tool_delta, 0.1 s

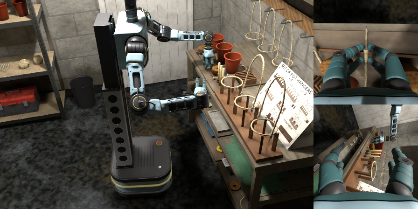R 165 1004 1481, 3 39 92, 20 -91 37, 112, tips 19 -66 131, 19 66 131, -19 66 131, -19 -66 131. L 286 1156 2012, -3 99 -14, -18 14 97, 6, tips 18 11 131, 19 -11 131, -19 -12 131, -19 12 131. Base. Camera 1931, -4 59 81, 100 7 0

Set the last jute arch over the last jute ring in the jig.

R500500500t500500500i500500500m500500500r500500500 L500500506500500500494t500495500i500505500m500504500r500499500 B500500500
